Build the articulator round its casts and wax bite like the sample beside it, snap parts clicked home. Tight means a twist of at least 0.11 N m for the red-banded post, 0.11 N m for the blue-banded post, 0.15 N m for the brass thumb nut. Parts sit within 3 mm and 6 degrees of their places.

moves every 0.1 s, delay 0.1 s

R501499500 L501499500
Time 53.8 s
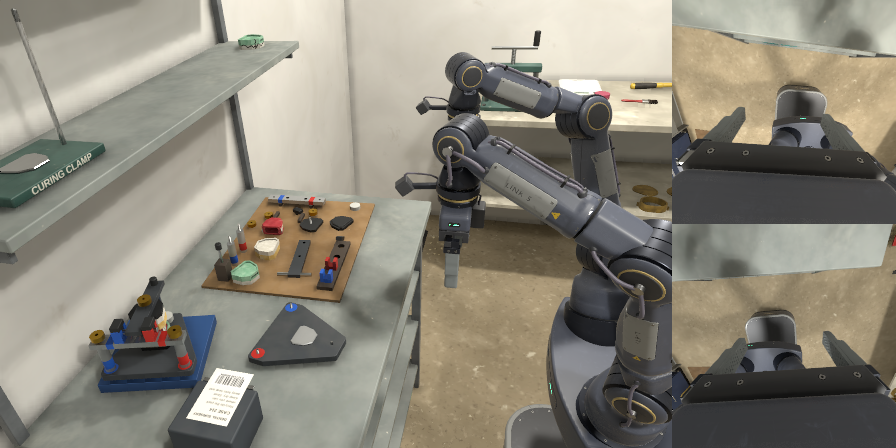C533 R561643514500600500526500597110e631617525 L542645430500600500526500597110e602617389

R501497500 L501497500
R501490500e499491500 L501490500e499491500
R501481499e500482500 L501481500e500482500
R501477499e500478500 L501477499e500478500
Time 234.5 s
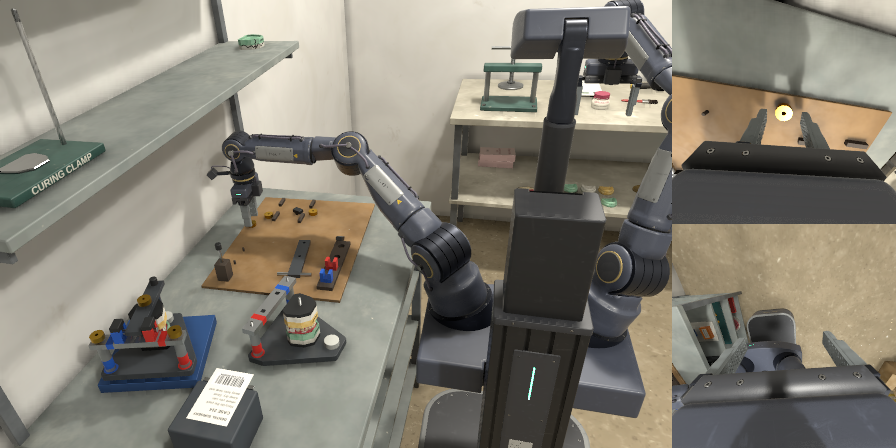C533 R658631559500600500597500474110e669605489 L424699567500600500515500599048e500642550

L500505499
hold
hold
L501498499501500500482
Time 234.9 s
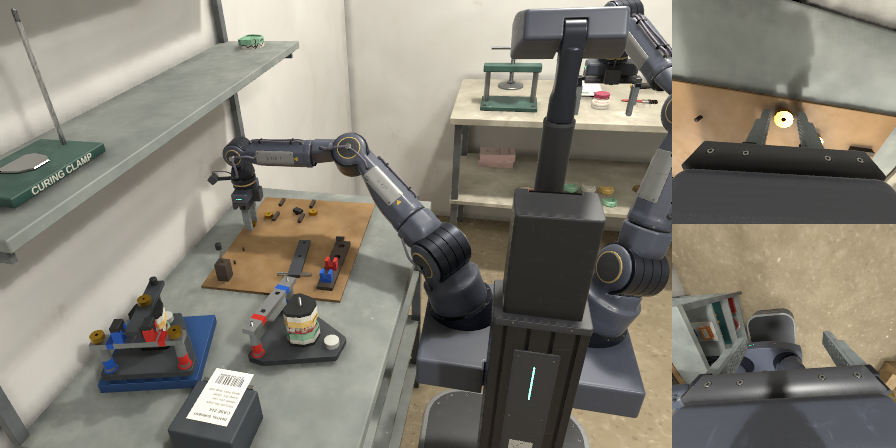C533 R658631559500600500597500474110e669605489 L423702567500600500515500599038e500644551

hold
hold
hold
L500498499500500500493
L500494499500500500504
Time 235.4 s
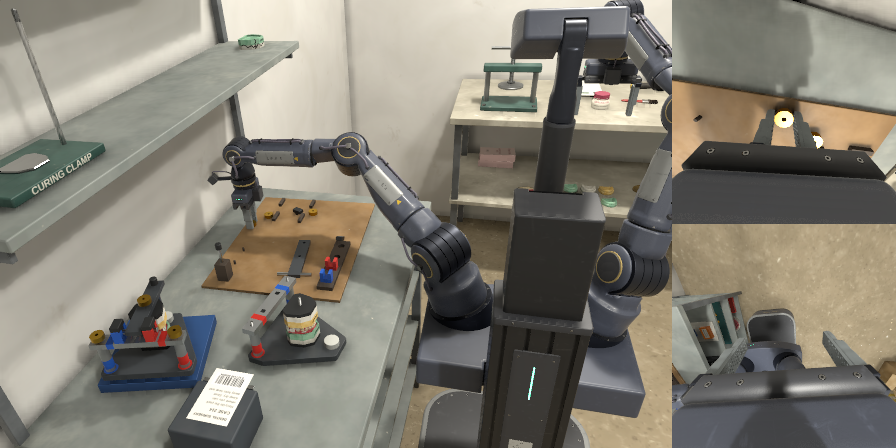C533 R658631559500600500597500474110e669605489 L423702567500600500515500599026e500643551

L501490499
L501485499
L501483499
L501489499
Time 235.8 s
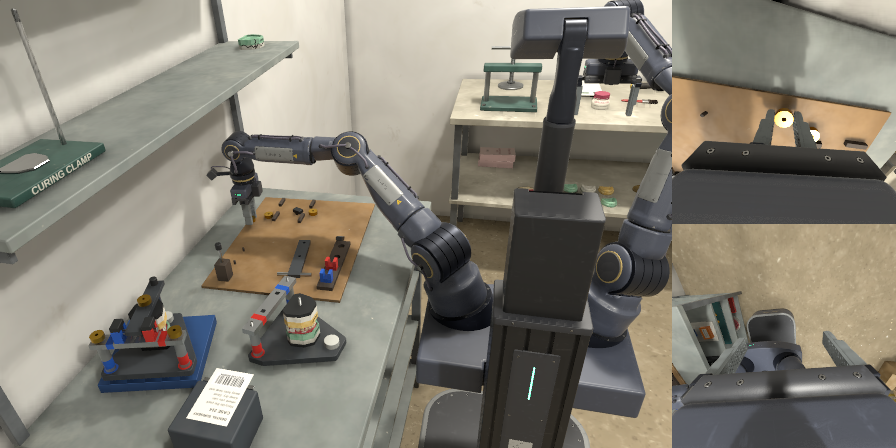C533 R658631559500600500597500474110e669605489 L424697567500600500515500599026e500642550

hold
hold
L500499498
hold
hold
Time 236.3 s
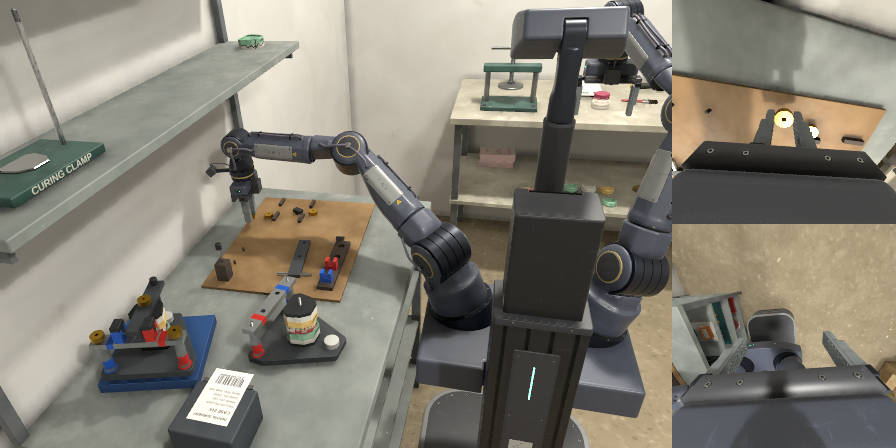C533 R658631559500600500597500474110e669605489 L423696567500600500515500599026e499642549

L501498499
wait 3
L502490491500495501500
L503481481500489501500
L505478467500482500500e509484494
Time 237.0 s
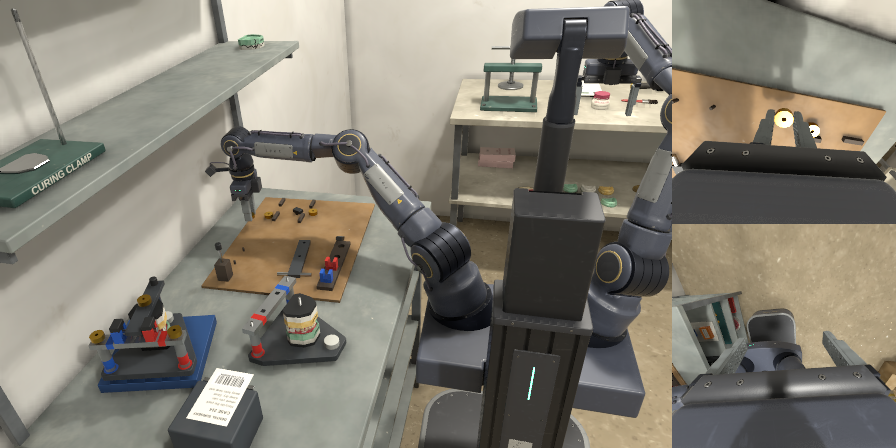C533 R658631559500600500597500474110e669605489 L424693565500600500510500599026e500640549

L507480456500475499500e510482493
L508483451500469500500e511482493
L507485450500466500500
L507486452500465500500
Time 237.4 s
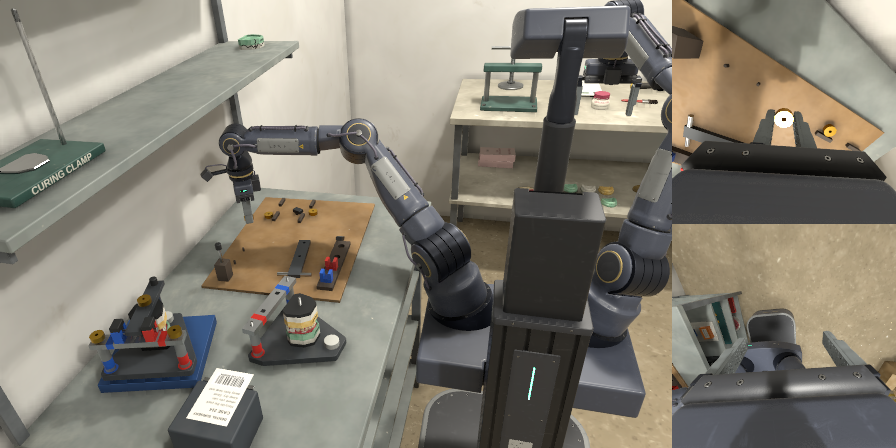C533 R658631559500600500597500474110e669605489 L427686547500600500471499596026e505633546

L507488455500465499500
L507489457499465499500
L506490458499465500500e500497497
L506490459500465500500e499499498
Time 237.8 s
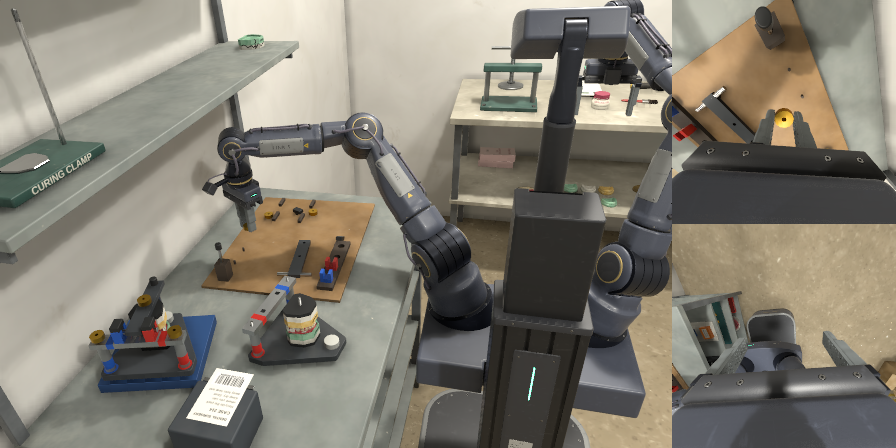C533 R658631559500600500597500474110e669605489 L430681528500600500427500569026e507627542

L506491460500464500500
L506492461500465500500
L506492462500466500500
L506492462500465500500e491504495
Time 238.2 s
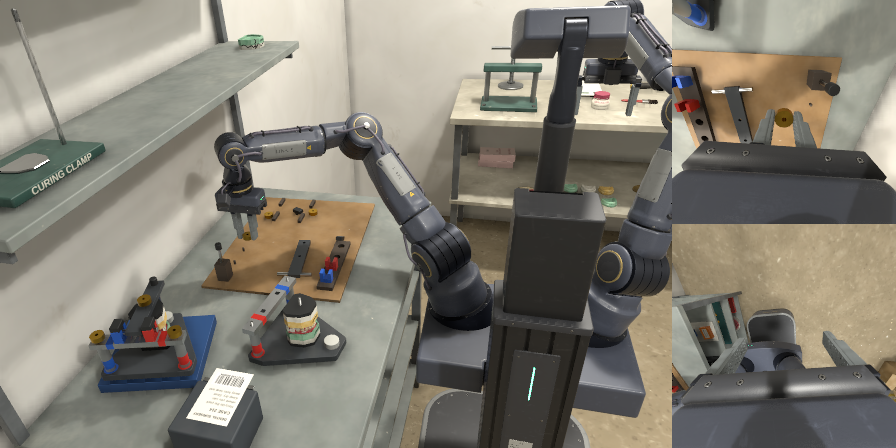C533 R658631559500600500597500474110e669605489 L433678511500600500402500521026e506627540

L505493462500465500500e489506496
L506493463500466500500e488505494
L506493462500466500500
L506493462500465500500
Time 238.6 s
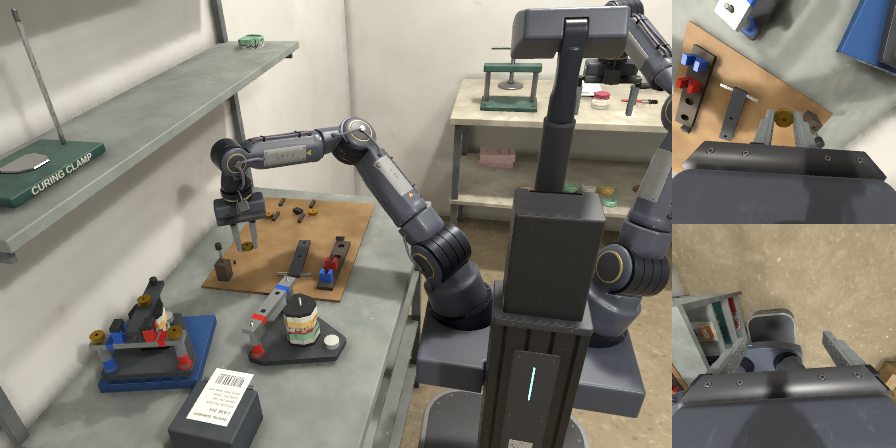C533 R658631559500600500597500474110e669605489 L436675496500600500405500470026e501628538

L506493460500465500500e488500485
L506494460500465500500e489497482
L506494459499465500500e488498480
L506494458499465500500e489497478
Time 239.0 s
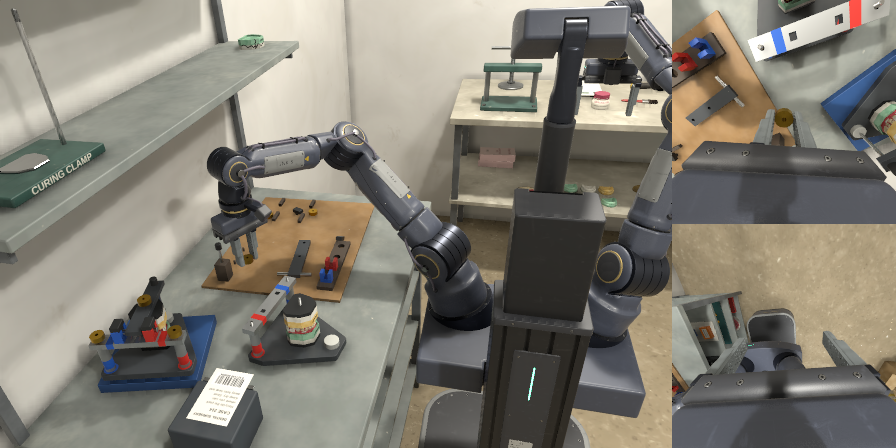C533 R658631559500600500597500474110e669605489 L439672479500600500434500425026e496629531

L507494456500465500500e486499476
L508494451500465500500e485500472
L508495450500466500500e485502470
L508497450500468501500e487502467
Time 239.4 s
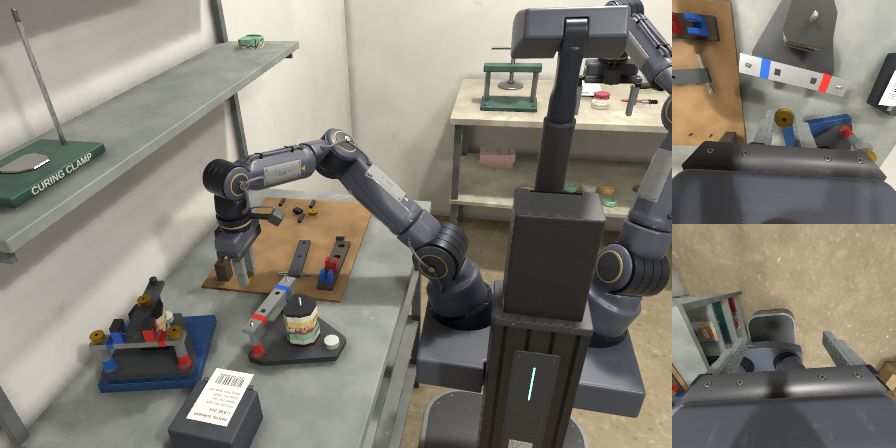C533 R658631559500600500597500474110e669605489 L442670459501600500480500402026e490628520

L507499451499471501500e487504467
L506503458499478500500e487507472
L505508469500485500500e488509481
L503511483500492500500
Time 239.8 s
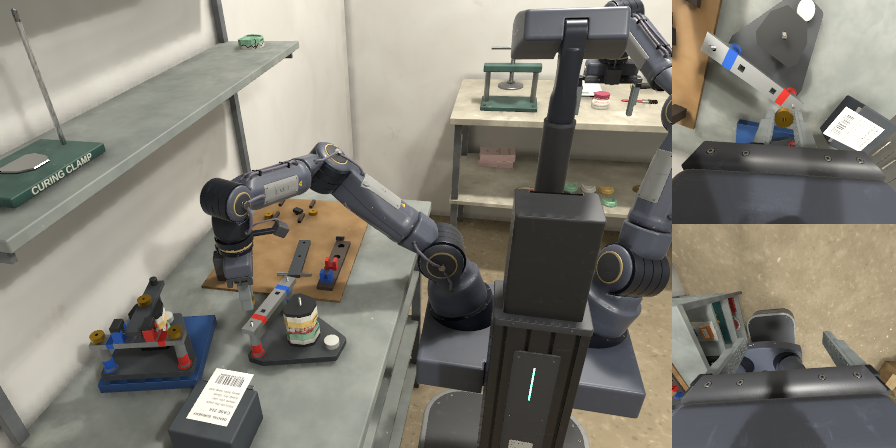C533 R658630559500600500597500474110e669605489 L445671440500600500518500402026e485630506

L502510494
L501507500
L501505500
hold
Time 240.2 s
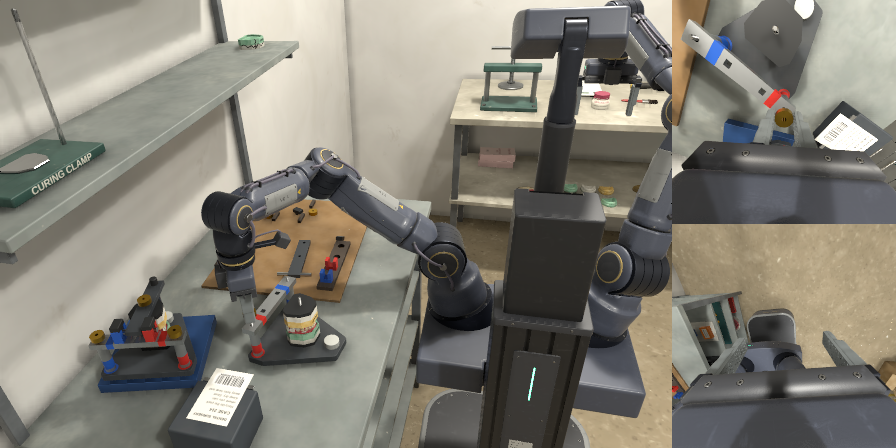C533 R658631559500600500597500474110e669605489 L446675438500600500523500403026e483632504

L500501500
hold
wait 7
L501500499
L502503499
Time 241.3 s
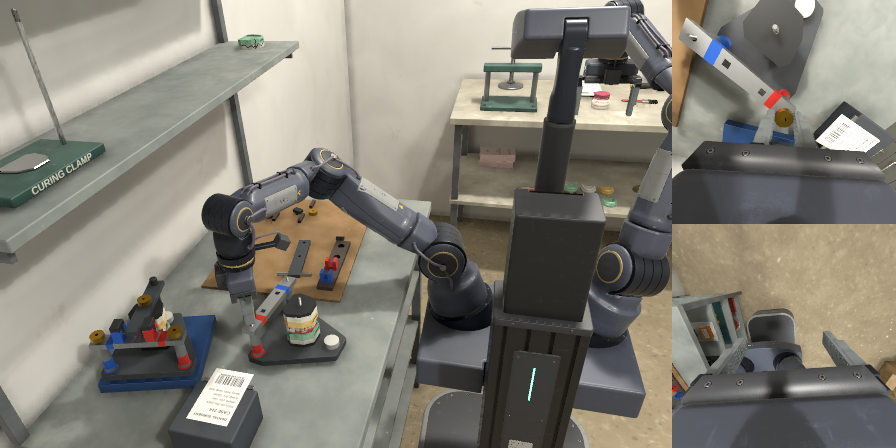C533 R658631559500600500597500474110e669605489 L446676438500600500523500403026e482633505

L502505500
L501505500
L501505499
L501505499
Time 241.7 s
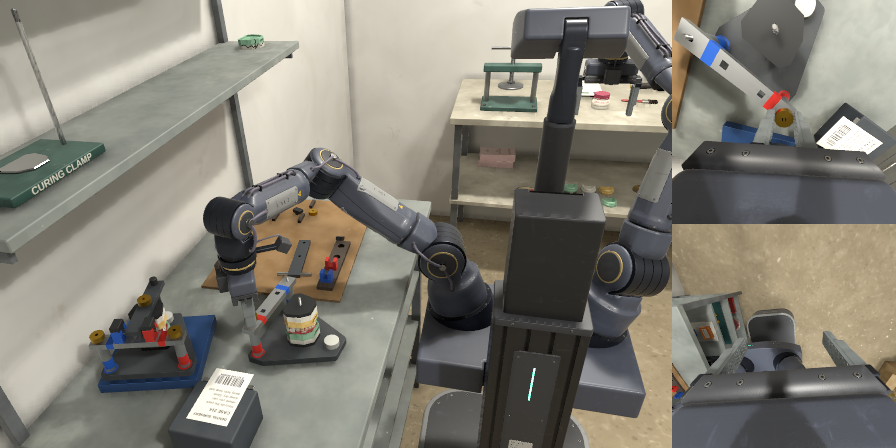C533 R658631559500600500597500474110e669605489 L446678438500600500523500403026e482633505

L501504500
hold
hold
L501501499500523500500
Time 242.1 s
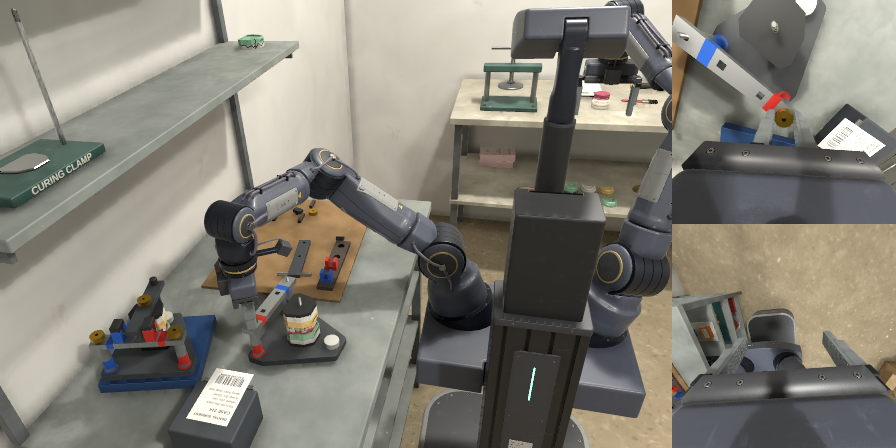C533 R658631559500600500597500474110e669605489 L446679438500600500523500403026e482633506

L501501499500547500500
L501501499500556500500e508490497
L501501500500558500500
L501501500500558500500
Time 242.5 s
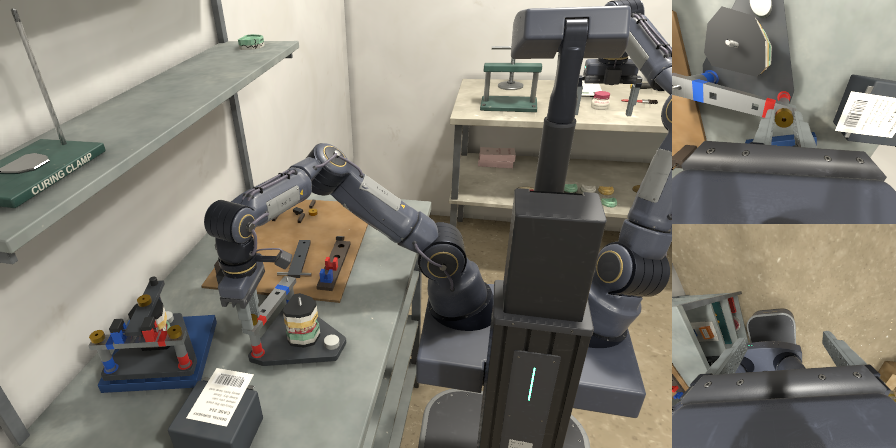C533 R658631559500600500597500474110e669605489 L446679438500600500469500405026e485630505

L501501500500559500500
L501501499500557500500e507492496
L501501499500557500500
L501500499500558500500
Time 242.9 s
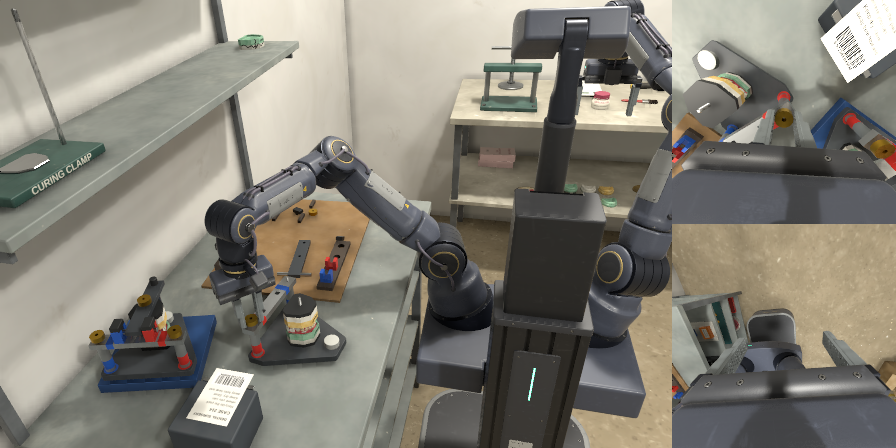C533 R658631559500600500597500474110e669605489 L446679438500600500408500461026e488626503

L502500499500558500500
L502500499500559500500
L502500499500555500500
L502500499500542500500
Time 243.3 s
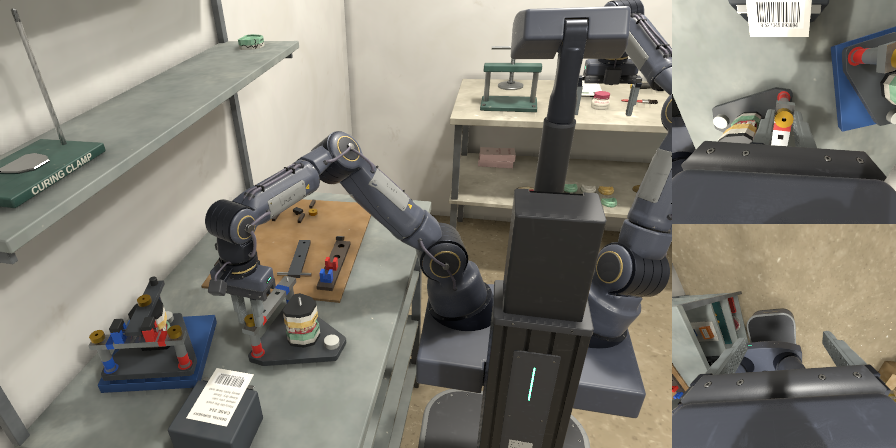C533 R658631559500600500597500474110e669605489 L446680438500600500410500544026e492622501

L502500499500528500500
L502500499500521500500
L502500499500518500500
L502500499500518500500
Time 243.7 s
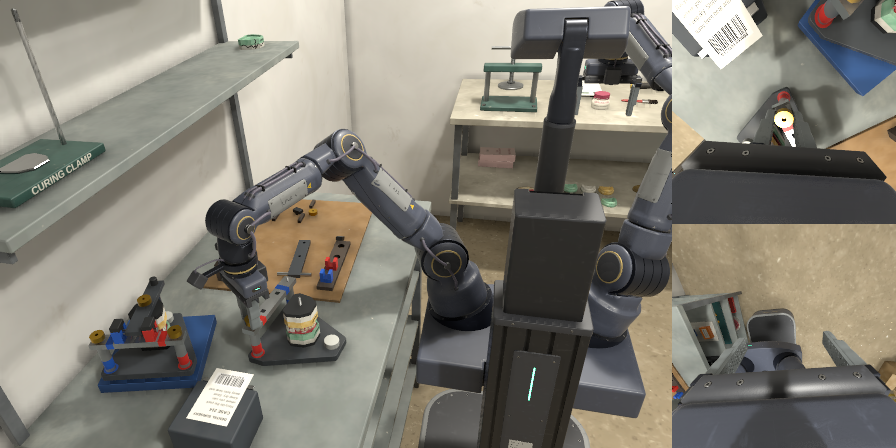C533 R658631559500600500597500474110e669605489 L446680438499600500442500582026e494620500

L502500499500522500500
L502500499500535499500
L502500499500549499500
L502500499500555500500
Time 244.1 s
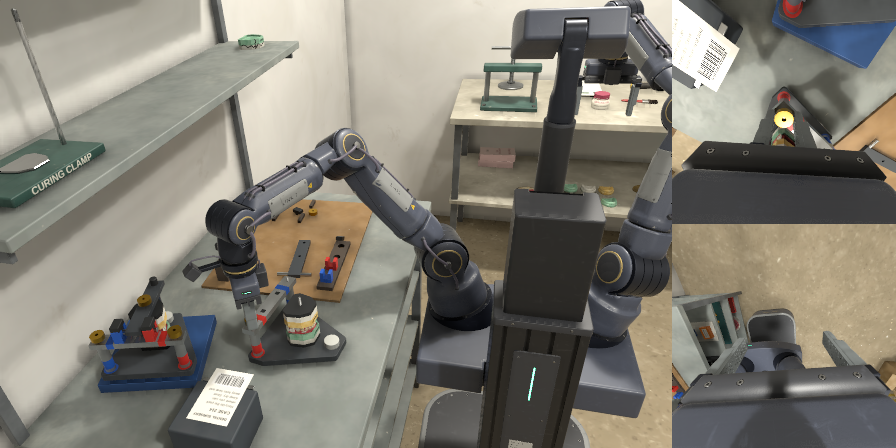C533 R658631559500600500597500474110e669605489 L446680438500600500478500597026e495619499

L502500499500556500500
L501500499500556500500
L501500499500558500500e500500500
L501500499499558500500
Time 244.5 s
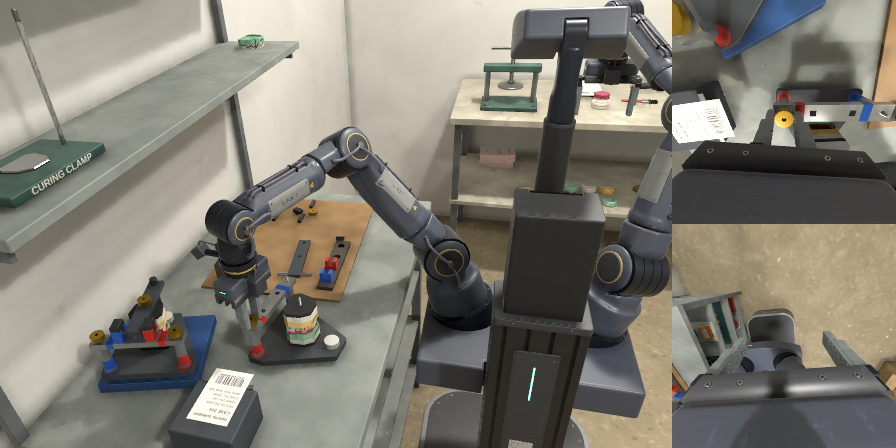C533 R658631559500600500597500474110e669605489 L446680438500600500557500582026e497618497

L501500499499557500500e501499500
L501500499500556500500e498501501
L501500499500553500500
L501500499500534500500
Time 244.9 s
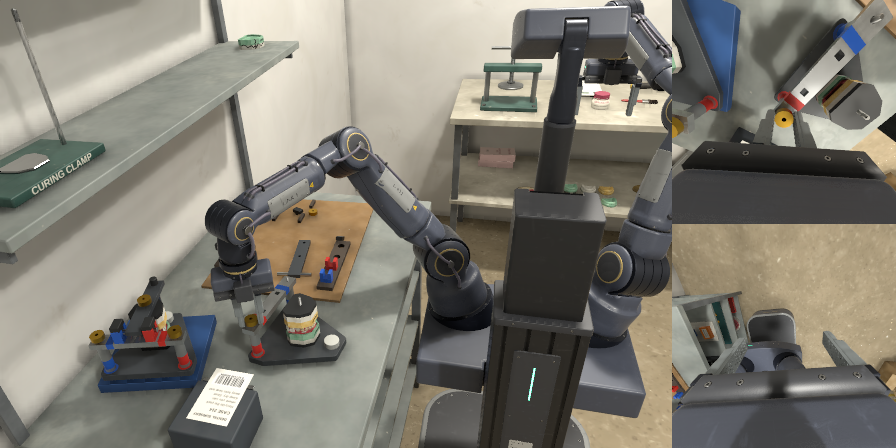C533 R658631559500600500597500474110e669605489 L446680438500600500599500511026e497618497

L501500499500513500500
hold
hold
L501500499500500500510
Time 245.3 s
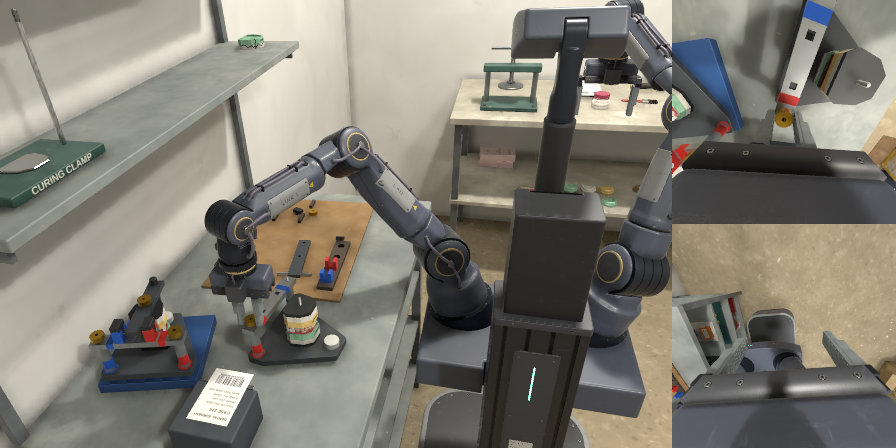C533 R658631559500600500597500474110e669605489 L446680438500600500598500481026e497617497

L501500499500500500506
hold
hold
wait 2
L501500500500496500500
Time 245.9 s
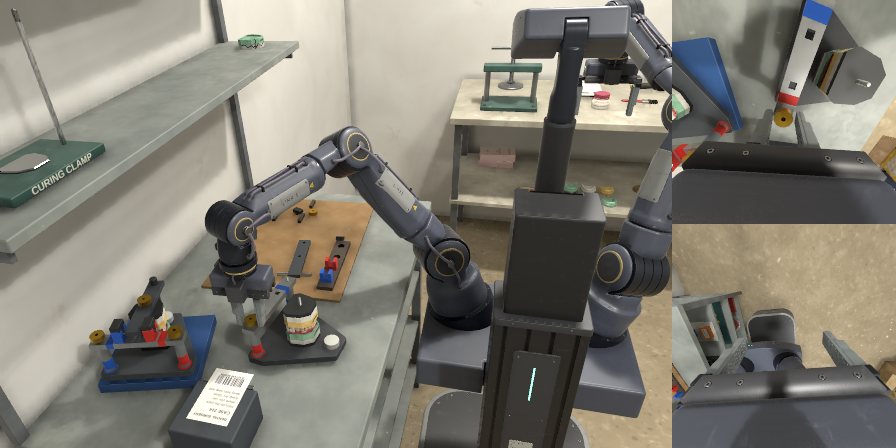C533 R658631559500600500597500474110e669605489 L446680438500600500598500481032e497617497

L501500500500476500500
L500499500500455500500
L500499500500445500500
L501499499500444500500
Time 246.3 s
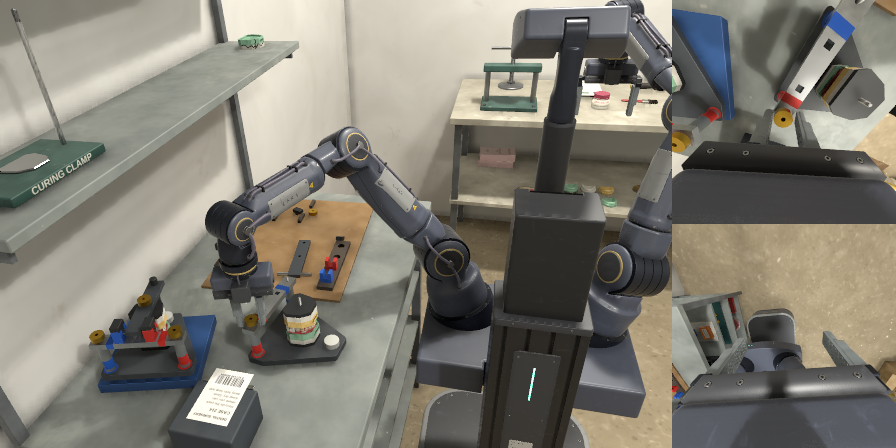C533 R658631559500600500597500474110e669605489 L446680438500600500599500515032e496618497

L501499499500443500500e494506506
L501499500500444500500
L500499500500443500500
L501499500500442500500
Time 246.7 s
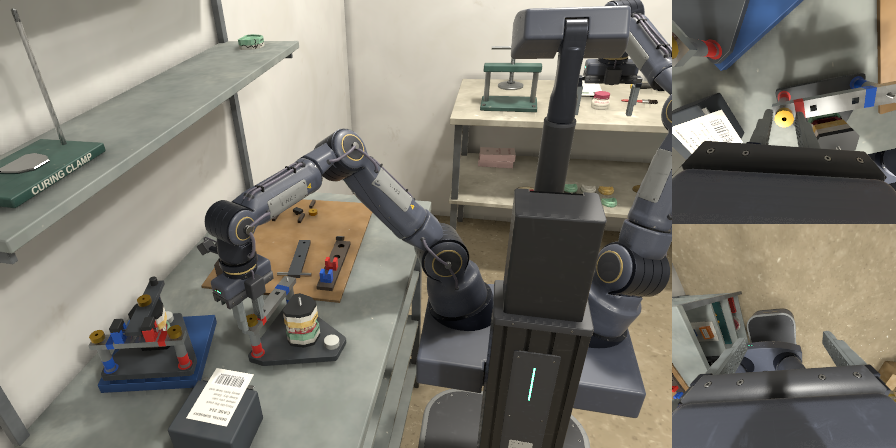C533 R658631559500600500597500474110e669605489 L446680438500600500555500584032e494620499

L501499500500443500500
L501500500500443500500e492508506
L500500499500442501500
L500500499500444501500
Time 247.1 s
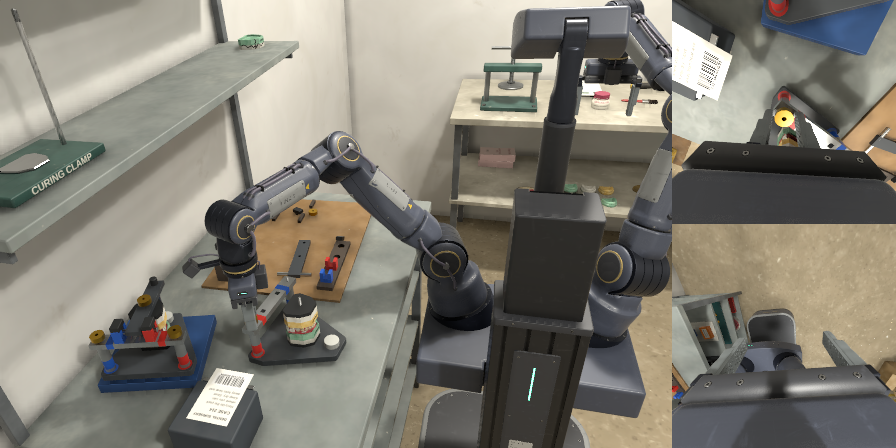C533 R658631559500600500597500474110e669605489 L446680438500600500472500596032e491623502

L501499499501444500500
L501499499501443500500e490511505
L501499500500443500500
L501500500500442500500
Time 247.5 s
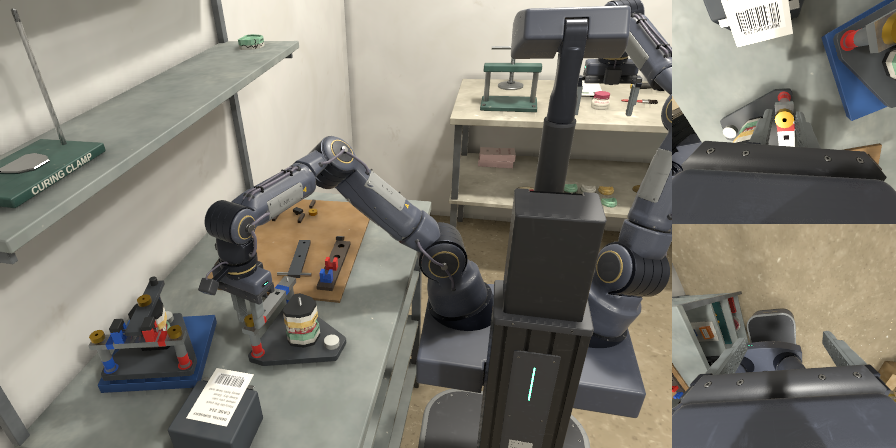C533 R658631559500600500597500474110e669605489 L446679438500600500410500543032e488626503

L501500499500443500500
L501499499500444500500e491512503
L500499500500443500500
L501500500500442501500
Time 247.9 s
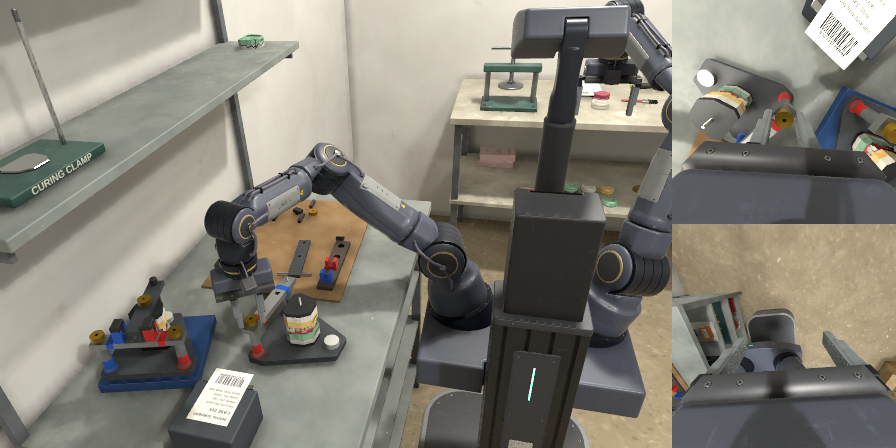C533 R658631559500600500597500474110e669605489 L446680438500600500408500461032e484631505

L501500500500442501500e491513503
L501499499501443500500
L500499499501443500500e497504499
L501499499500447500500
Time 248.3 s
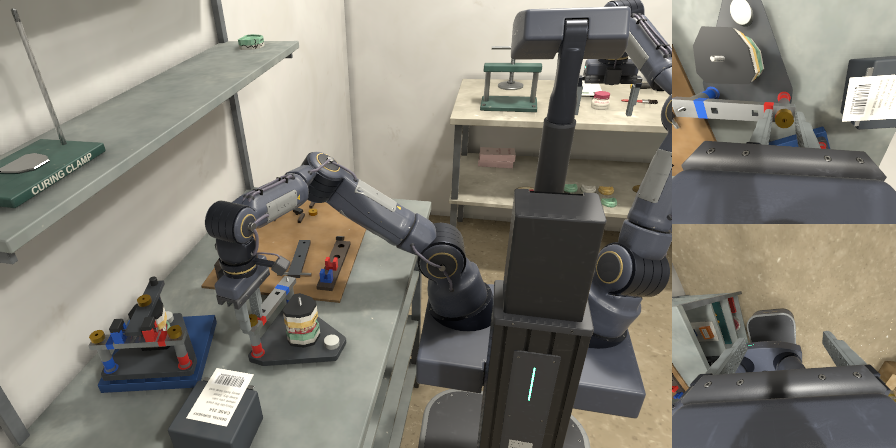C533 R658631559500600500597500474110e669605489 L446680438500600500469500405032e480636506

L501499500500467500500
hold
hold
L501499499500500500500
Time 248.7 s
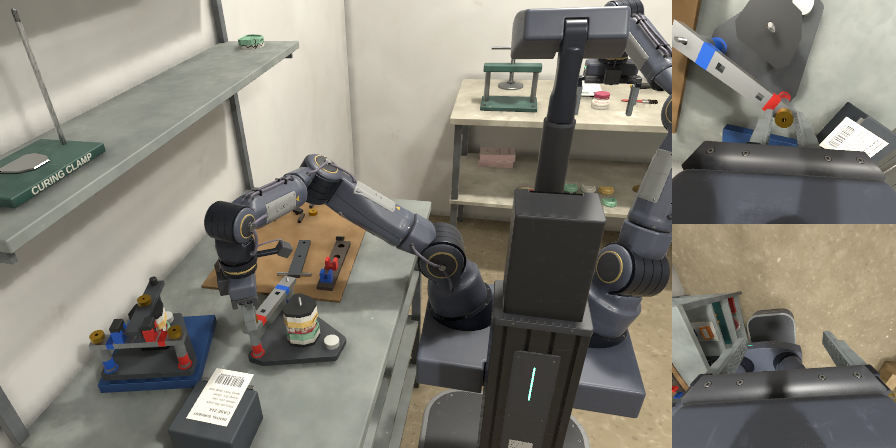C533 R658631559500600500597500474110e669605489 L446680438500600500520500402032e480637506

hold
L501500499500500500486
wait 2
L501499500
hold
